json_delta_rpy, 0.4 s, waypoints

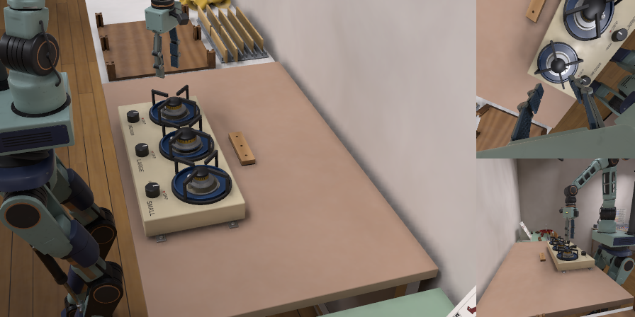R 384 123 210, 0 1 -100, -69 -72 -1, 64. Base. Camera 181 -1383 966, 22 78 -59, 96 -26 0

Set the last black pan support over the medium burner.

{"arm": {"position": {"x": 21.5, "y": 6.8, "z": 32.7}, "rotation": {"roll": -0.1, "pitch": 0.2, "yaw": 0.0}, "grip": 0.51}, "base": {"forward": 0.0, "left": -0.2, "turn_left": 0.0}}
